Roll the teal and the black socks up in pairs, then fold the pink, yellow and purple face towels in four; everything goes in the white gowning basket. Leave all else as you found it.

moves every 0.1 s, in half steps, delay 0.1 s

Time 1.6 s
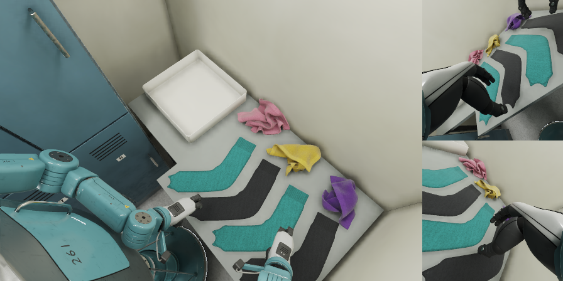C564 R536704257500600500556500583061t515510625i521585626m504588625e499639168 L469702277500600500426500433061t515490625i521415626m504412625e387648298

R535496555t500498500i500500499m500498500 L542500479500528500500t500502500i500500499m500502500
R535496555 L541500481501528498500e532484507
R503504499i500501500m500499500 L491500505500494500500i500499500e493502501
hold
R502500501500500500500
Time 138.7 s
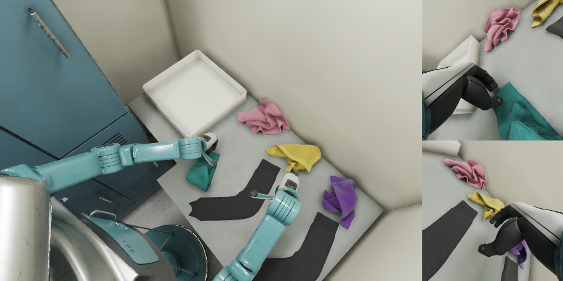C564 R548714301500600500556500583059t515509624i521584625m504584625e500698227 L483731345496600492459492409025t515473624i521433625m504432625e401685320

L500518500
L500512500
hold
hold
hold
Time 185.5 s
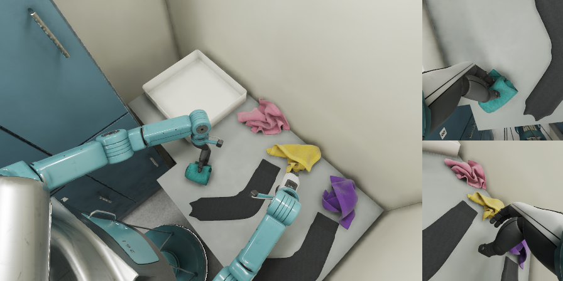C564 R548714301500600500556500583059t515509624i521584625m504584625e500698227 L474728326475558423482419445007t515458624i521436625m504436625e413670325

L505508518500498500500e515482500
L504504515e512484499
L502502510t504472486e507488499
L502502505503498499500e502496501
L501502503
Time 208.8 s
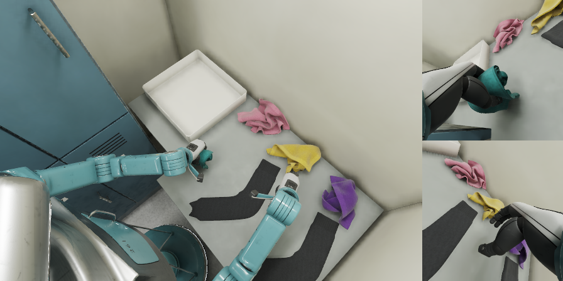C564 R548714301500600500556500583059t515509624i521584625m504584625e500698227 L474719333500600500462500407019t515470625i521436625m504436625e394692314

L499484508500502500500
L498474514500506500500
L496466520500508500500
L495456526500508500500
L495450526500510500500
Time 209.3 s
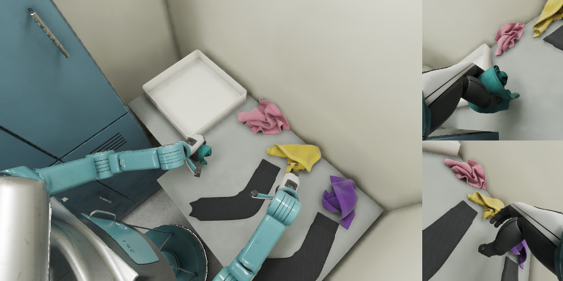C564 R548714301500600500556500583059t515509624i521584625m504584625e500698227 L473712337500600501458501409019t515470625i521436625m504436625e394691317

L495454526499510502500e500478530
L494460524499508502500e497472536
L496470518500506500500e497474531
L498480510e496480524
L500490504
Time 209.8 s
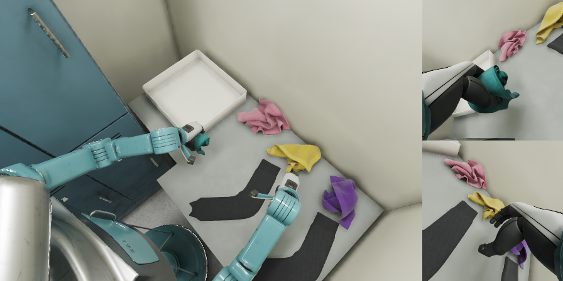C564 R548714301500600500556500583059t515509624i521584625m504584625e500698227 L472702343500600500452500412019t515470625i521436625m504436625e393685325

hold
hold
hold
hold
hold
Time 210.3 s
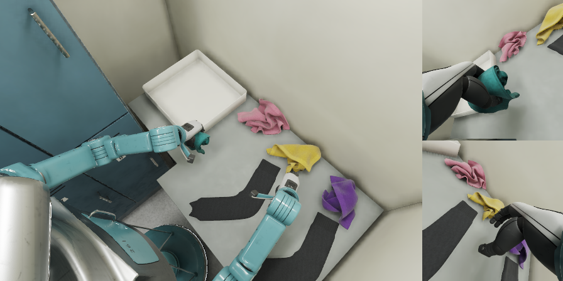C564 R548714301500600500556500583059t515509624i521584625m504584625e500698227 L472701343500600500452500412019t515470625i521436625m504436625e393683326

L501500503
L502498516499504502500
L506494540499508502500e505494504
L510490572498512504500e510492502
L510488596500518504500e515486505
L506488612499522502500e516482509
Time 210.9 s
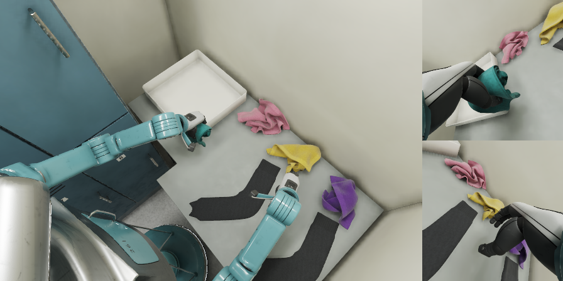C564 R548714301500600500556500583059t515509624i521584625m504584625e500698227 L473700354497600499446498416019t515470625i521436625m504436625e395682327

L497494617500524500500e513482510
L490500613501526498500e513482510
L486506601502524496500e512484507
L488512582501522494500e510486507
L489512561502516495500e507490505
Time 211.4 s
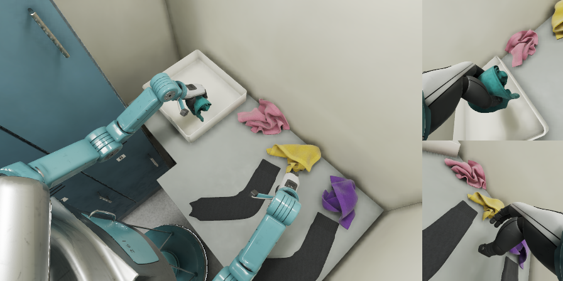C564 R548714301500600500556500583059t515509624i521584625m504584625e500698227 L472700382498600499429498430019t515470625i521436625m504436625e399677330

L493508536502510496500e505494502
L497504516
hold
hold
hold
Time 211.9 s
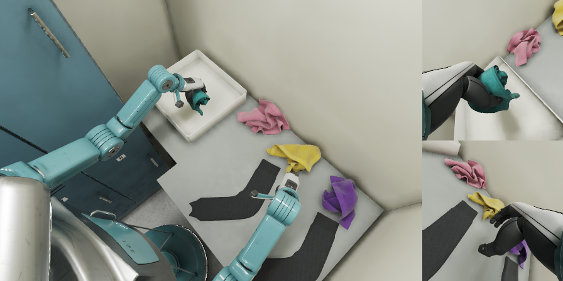C564 R548714301500600500556500583059t515509624i521584625m504584625e500698227 L471701389500600499424500435019t515470625i521436625m504436625e400675330

hold
hold
hold
hold
hold
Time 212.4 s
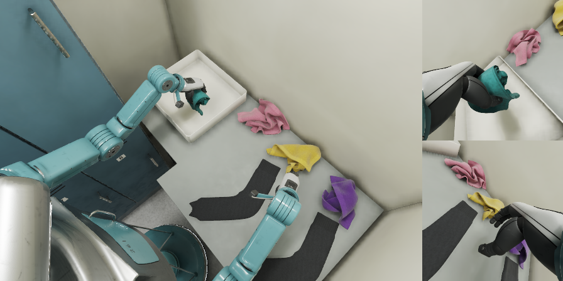C564 R548714301500600500556500583059t515509624i521584625m504584625e500698227 L471701389500600500424500434019t515470625i521436625m504436625e400675330

hold
hold
L500504500
L502508501e494500504
L503516503e491498505
L503522503e492498503
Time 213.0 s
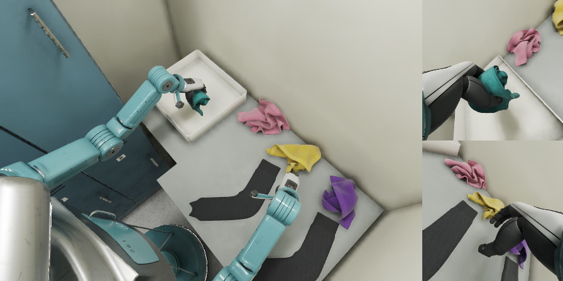C564 R548714301500600500556500583059t515509624i521584625m504584625e500698227 L471702389500600500424500434019t515470625i521436625m504436625e399675331

L503528503e496502500
L504532502
L503532503
L503532503
L502532501
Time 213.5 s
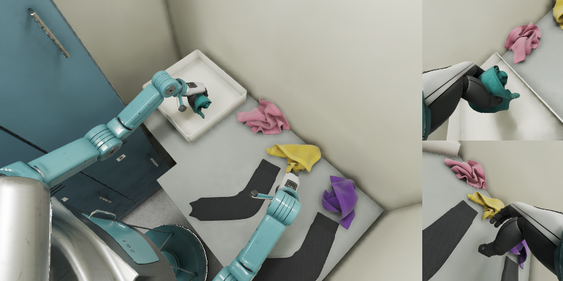C564 R548714301500600500556500583059t515509624i521584625m504584625e500698227 L472710390500600499424500434019t515470625i521436625m504436625e399676331

L502530501
L500530500
L500530500
L499530497
L497530497
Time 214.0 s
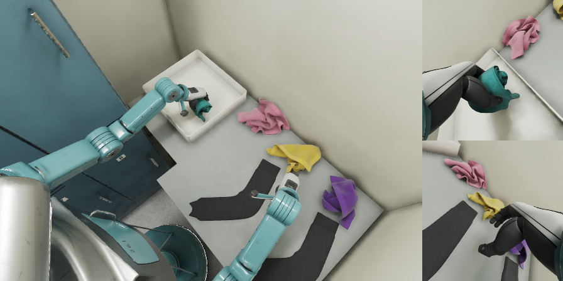C564 R548714301500600500556500583059t515509624i521584625m504584625e500698227 L472718390500600499425500434019t515470625i521436625m504436625e399677329

L492530492
L489528491
L487526490
L486522487
L483520484
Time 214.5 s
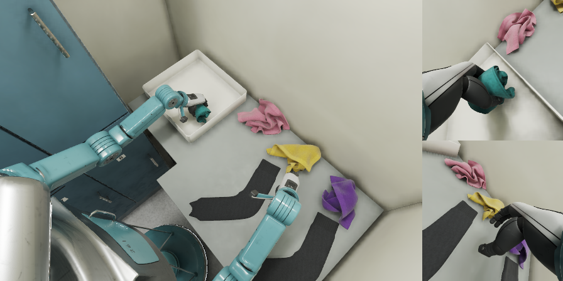C564 R548714301500600500556500583059t515509624i521584625m504584625e500698227 L470726389500600500424500434019t515470625i521436625m504436625e397681327

L479520484e470520493
L479520484e463514499
L481520483e464512502
L483516484e470512498
L485514485
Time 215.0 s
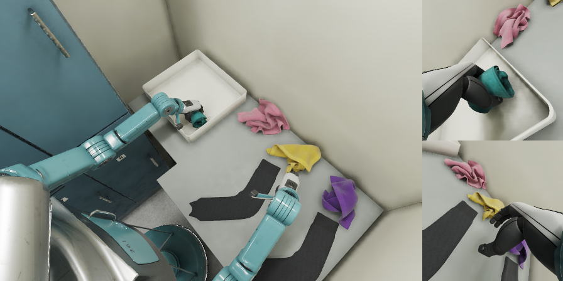C564 R548714301500600500556500583059t515509624i521584625m504584625e500698227 L465731384500600500425500434019t515470625i521436625m504436625e389686326

L490510489
L492508494
hold
L500502500
hold
